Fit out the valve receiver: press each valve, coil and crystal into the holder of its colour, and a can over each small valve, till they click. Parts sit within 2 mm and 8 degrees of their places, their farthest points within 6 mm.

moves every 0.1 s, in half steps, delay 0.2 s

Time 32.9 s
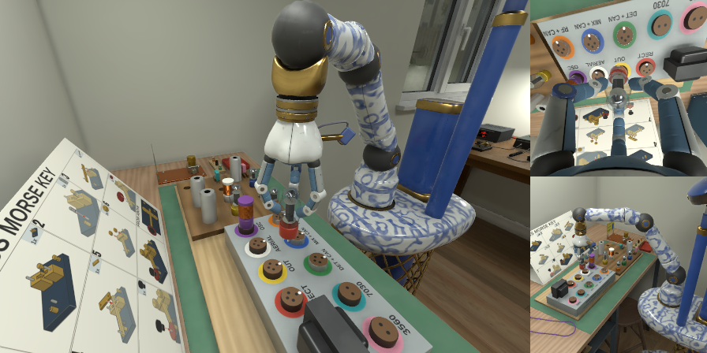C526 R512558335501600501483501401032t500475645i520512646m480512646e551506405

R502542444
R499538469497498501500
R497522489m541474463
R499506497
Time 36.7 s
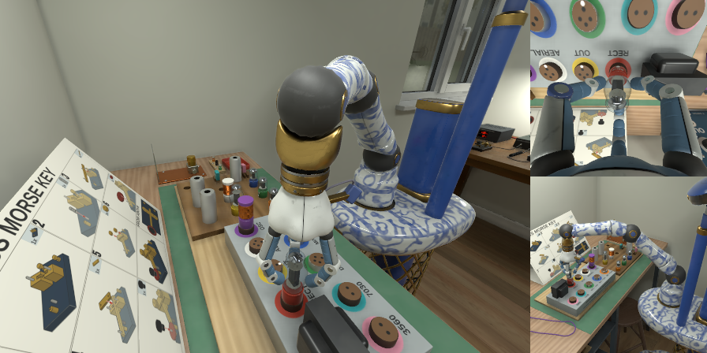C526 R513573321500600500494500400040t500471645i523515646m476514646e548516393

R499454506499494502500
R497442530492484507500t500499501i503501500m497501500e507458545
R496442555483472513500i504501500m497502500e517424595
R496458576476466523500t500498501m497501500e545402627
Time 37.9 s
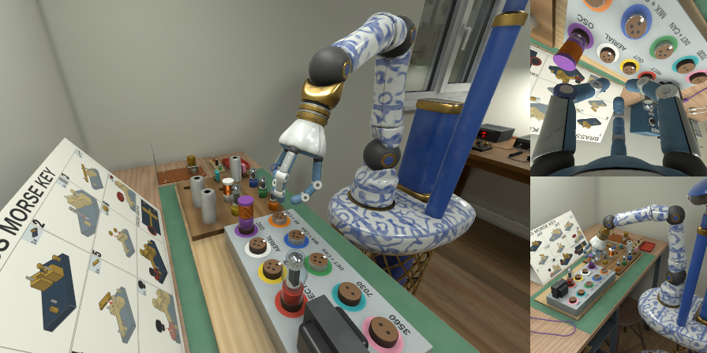C526 R510562361470591472560495420020t500479644i514509643m486509643e586486434

R491526605537446496500i504502501
R489528600538450482500
R490530595536454472500
R487538592530460471500
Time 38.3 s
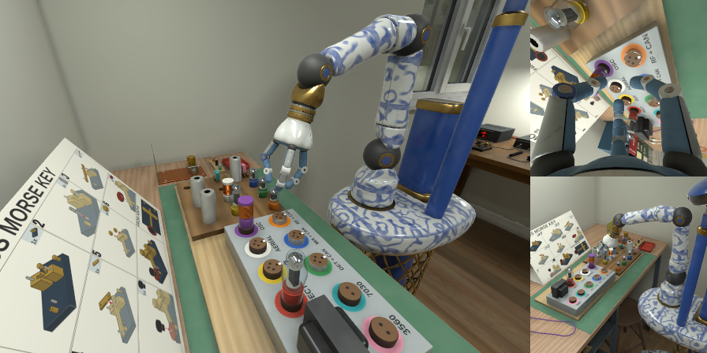C526 R508567385477596484587513452039t500472647i524514646m476514647e587486435

R488544585521464475500
R494544563512474484500
R497536537507484492500
R498520515504492498500
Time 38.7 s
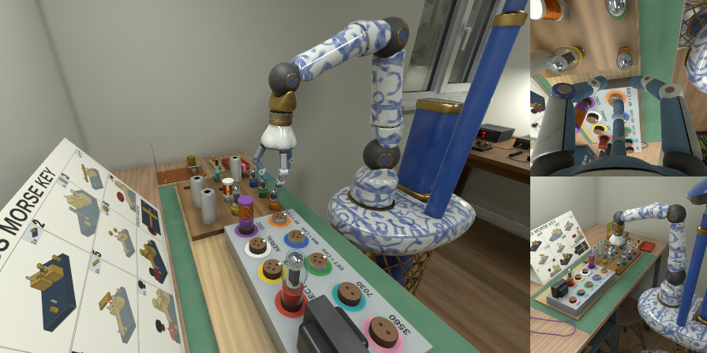C526 R506576404498600498598502481039t500472646i524514646m476514647e576487438

R500506504
hold
hold
hold
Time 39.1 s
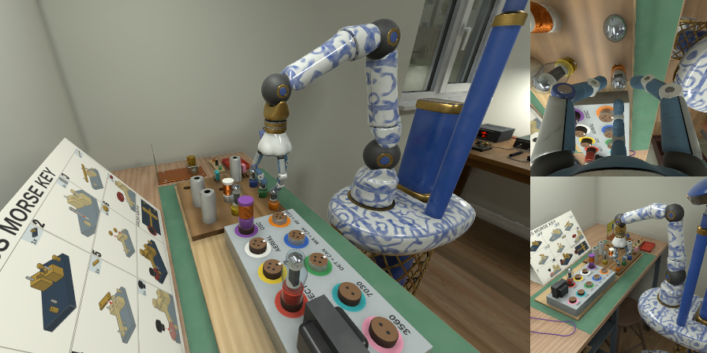C526 R506580407500600500599500486039t500472646i524514646m476514647e574488439

hold
hold
R499518497500496500500
R499536497500492500500
R499542497
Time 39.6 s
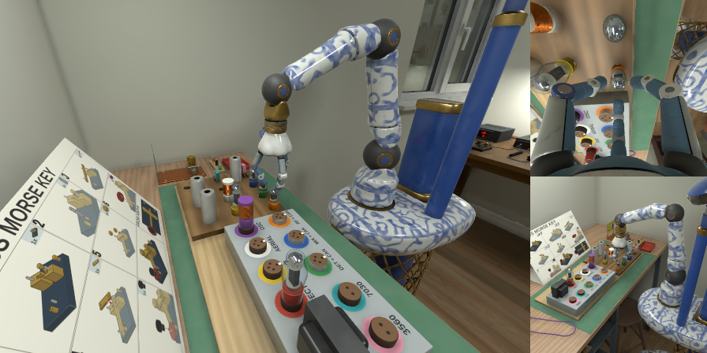C526 R506581407500600500599500487039t500472646i524514646m476514647e573488439

R500540500t500503500i498499500m503498500
R502534501t500505500i496498500m505497500
R500524500
R500512500t500505500i496498500m505497500
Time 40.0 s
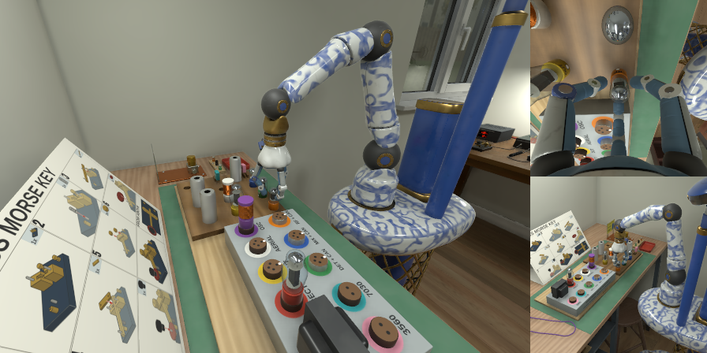C526 R506590407500600500599500489035t500475646i522513647m478513647e569489439

Rt500505500i496498500m505497500
Rt500505500i496498500m505497500
Rt500501500i499499500m502499499
Rt500514493i481489489m520489488
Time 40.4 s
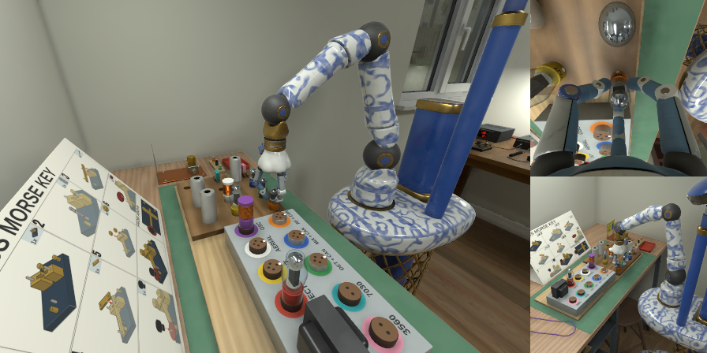C526 R506592407500600500599500489026t500480647i519511647m482510648e568489439

Rt500528483i465480473m535480472
Rt500536474i458476459m542476458
Ri458476461m541476460
R500496500t500534476
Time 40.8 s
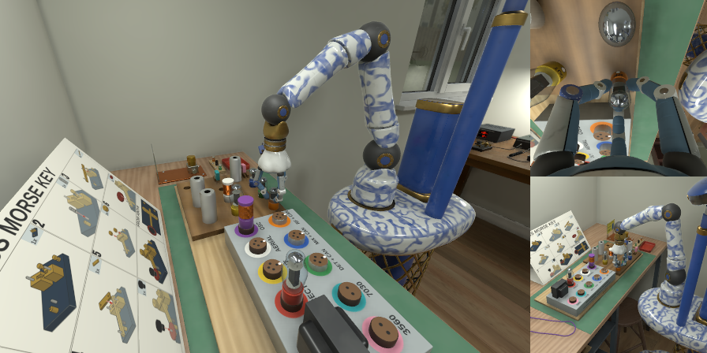C526 R506592407500600500599500489022t500482645i518511646m484509646e568489439

R501478498500506500500i459475462
R501458494500516500500t500533477
R502448480500538500500
R504448465500562500500
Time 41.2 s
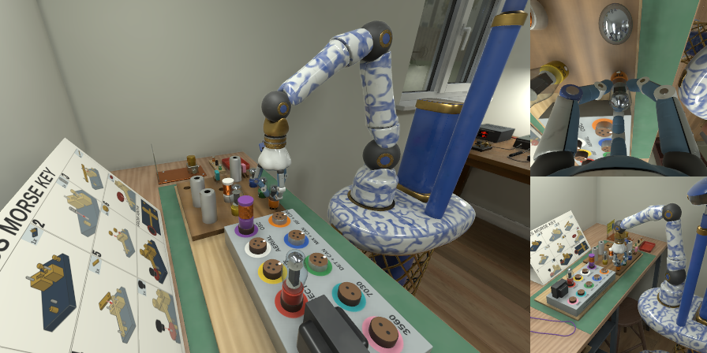C526 R506587406500600500599500484022t500482645i517511645m484509646e571489439

R503456458500576500500
R503462458500578500500
R505468459500578500500
R506472457500580500500
